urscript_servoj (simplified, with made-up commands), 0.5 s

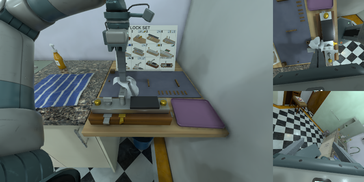R joints 147 -7 0 117 118 -75 36, -145 -2 443, -37 78 -51, 60 61 52, 128. L joints 125 46 -87 119 126 -102 10, 429 212 140, 0 0 -100, -93 -38 0, 2. Torso joints 529. Base. Head 22 39. Camera 132 34 349, 72 30 -63, 38 -92 0
right: servoj([2.5595, -0.1201, 0.0062, 2.0363, 2.0659, -1.3118, 0.6222])
right: rq_move(0)
left: servoj([2.1833, 0.7989, -1.5185, 2.0829, 2.1947, -1.7735, 0.1766])
left: rq_move(251)
set_torso([0.529])
set_base([0.000, 0.000, 0.0000])
set_head([0.3909, 0.6763])

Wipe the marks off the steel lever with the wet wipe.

left: servoj([2.1654, 0.8068, -1.5226, 2.1082, 2.1772, -1.7561, 0.1857])
left: rq_move(255)
set_base([0.000, 0.000, 0.0001])
